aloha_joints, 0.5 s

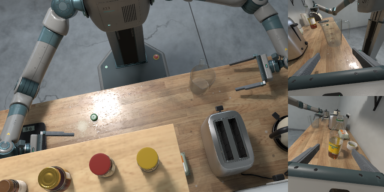R joints 53 40 -14 66 -70 97 -66, 701 -324 175, 12 92 -36, 99 -13 0, 128. L joints 34 74 -41 69 -34 100 -105, 473 496 60, -7 -93 -36, -100 7 1, 128. Torso joints 722. Camera 976 14 1409, -35 1 -94, 19 98 -6
[0.590, 1.287, -0.717, 1.200, -0.601, 1.739, -1.831, 1.00, 0.918, 0.703, -0.247, 1.152, -1.230, 1.698, -1.151, 1.00, 0.722]

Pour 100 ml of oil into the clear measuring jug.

[0.598, 1.275, -0.717, 1.194, -0.624, 1.744, -1.841, 1.00, 0.917, 0.705, -0.246, 1.152, -1.229, 1.699, -1.150, 1.00, 0.722]
